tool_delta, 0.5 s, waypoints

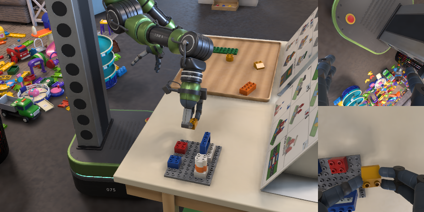R 57 673 899, 2 100 5, 33 -5 94, 25, tips 0 -21 128, 12 21 131, -12 22 130. L -130 921 1762, -50 86 -3, -80 -48 -37, 126, tips 0 75 145, 12 -74 147, -12 -74 147. Base. Camera 1478, -3 56 83, 100 6 0

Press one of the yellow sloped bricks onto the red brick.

R512428503500499501485t500510496i500489495m500489495 B500500500
